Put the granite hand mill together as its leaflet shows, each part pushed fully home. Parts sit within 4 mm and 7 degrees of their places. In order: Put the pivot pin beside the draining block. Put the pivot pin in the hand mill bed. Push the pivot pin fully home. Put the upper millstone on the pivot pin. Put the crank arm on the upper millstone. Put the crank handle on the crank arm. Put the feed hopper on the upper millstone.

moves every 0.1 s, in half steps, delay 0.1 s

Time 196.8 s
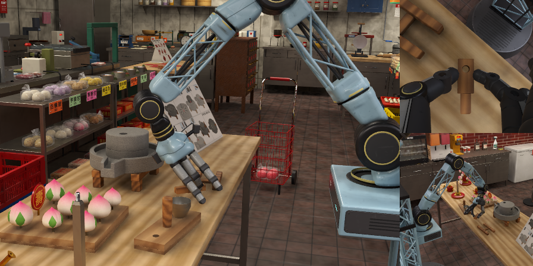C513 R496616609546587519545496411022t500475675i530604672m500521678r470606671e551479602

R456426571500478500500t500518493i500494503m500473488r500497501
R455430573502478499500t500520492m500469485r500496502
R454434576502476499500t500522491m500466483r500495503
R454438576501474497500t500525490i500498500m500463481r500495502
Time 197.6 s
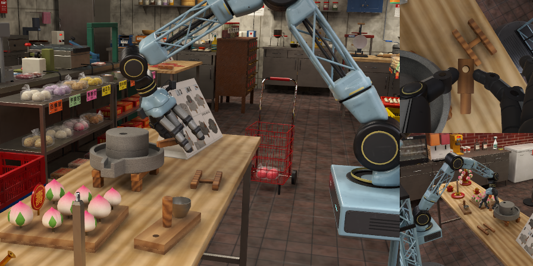C513 R477588640538586533572495431021t500476675i530595676m500520678r470597675e554479609

R451454584500472500500
R447456585503472501500
R446464588503470501500
R444470589502470499500
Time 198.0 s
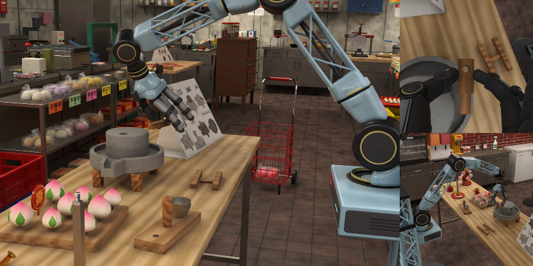C513 R466579657531586540584494446021t500476675i530595677m500520678r470594676e552481615

R446482592502470499500
R443500591503470501500
R449528585501472502500
R454554571501474502500
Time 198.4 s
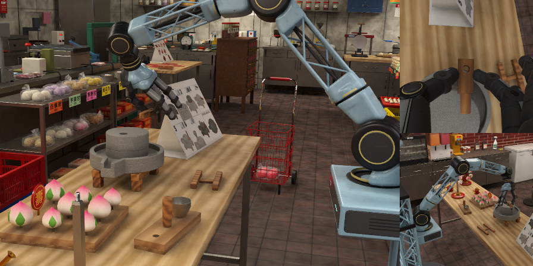C513 R454576676523586546593494465021t500476675i530595677m500520678r470594676e547488622

R468570548503482501500
R482572525503490501500
R492558508
R498542501501498502500
